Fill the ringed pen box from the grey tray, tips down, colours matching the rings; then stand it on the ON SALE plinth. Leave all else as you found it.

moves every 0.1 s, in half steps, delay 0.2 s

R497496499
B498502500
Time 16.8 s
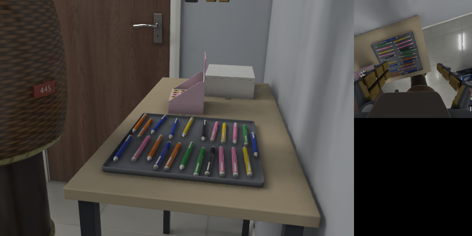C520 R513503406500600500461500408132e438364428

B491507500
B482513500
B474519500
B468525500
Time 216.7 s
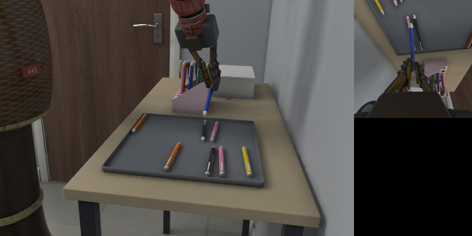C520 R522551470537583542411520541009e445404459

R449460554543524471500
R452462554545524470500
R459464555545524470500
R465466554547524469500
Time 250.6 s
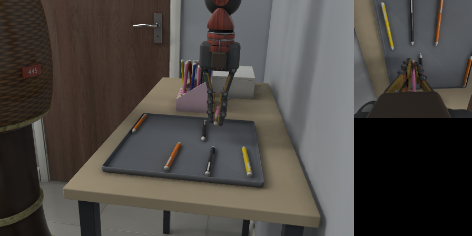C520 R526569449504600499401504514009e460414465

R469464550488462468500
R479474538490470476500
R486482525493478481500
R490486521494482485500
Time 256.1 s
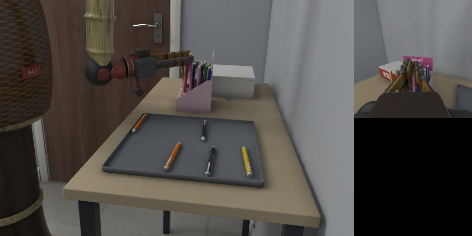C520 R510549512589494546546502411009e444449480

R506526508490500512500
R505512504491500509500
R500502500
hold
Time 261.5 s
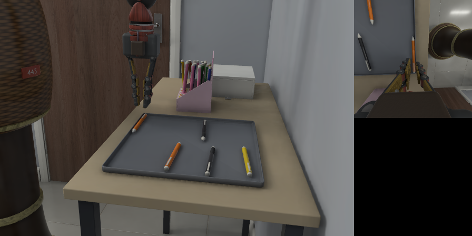C520 R478569475500600499401500515014e447400478

Re559494492
R497498499
Re620480488
Re620480488
Re620478488
Re620478488
Re620478488
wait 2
R499506507503502510500
R503516514505502518500
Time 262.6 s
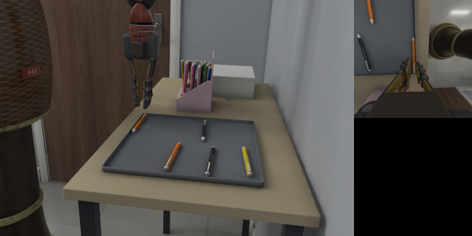C520 R478570475500600499401500515014e447400478

R506522520505500522500
R503522519505500522500
R503522519505500522500
R502520517504500521500
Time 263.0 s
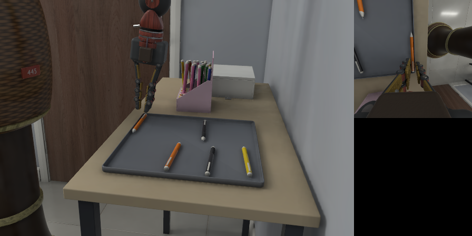C520 R479574479485599502403484516014e454407480

R500518509502500512500
R496516502
hold
hold
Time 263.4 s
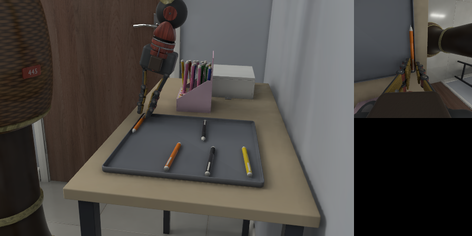C520 R480579481474597504405474516014e459415481

R499496498
hold
hold
hold
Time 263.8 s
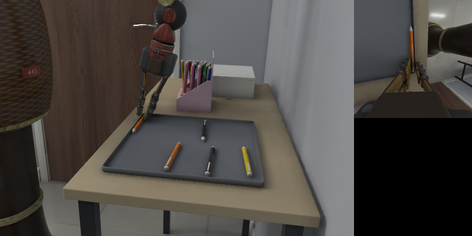C520 R480580481475597504405474516014e459415481

R498496501
hold
hold
hold
hold
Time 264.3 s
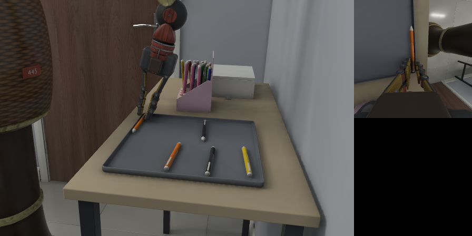C520 R480579482475597504405475516014e459415481

R497498499
R497500499
R497500499
R497500499
R497500499
R497500499
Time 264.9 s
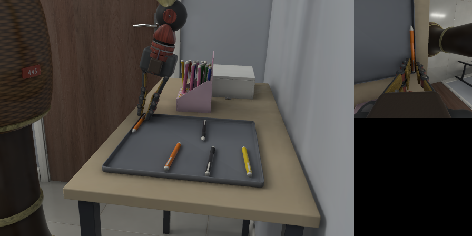C520 R480580482475597504405475516014e459415481

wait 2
R497496499
R499496498
R501496497
R504496498
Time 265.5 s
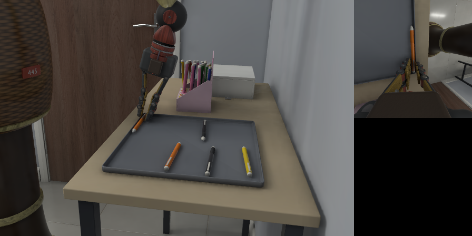C520 R480580481475597504405475516014e459416481

R502498499
R502500499
R505500497
R510496497
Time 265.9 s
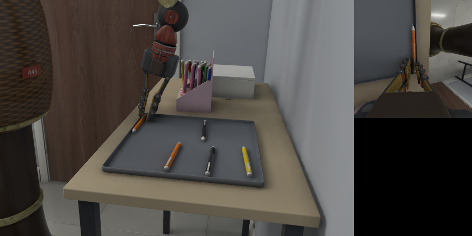C520 R481581481475597504405474516014e459416481

R510498497499500494500
R508498498499500489500
R508498498498500488500
R508498498498500488500
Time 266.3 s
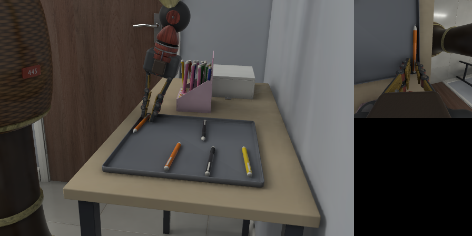C520 R483581481478597504404478516015e459416481

R499492498498500488500
R491482500499500485503
R486474503497500477500
R485472501495500473500
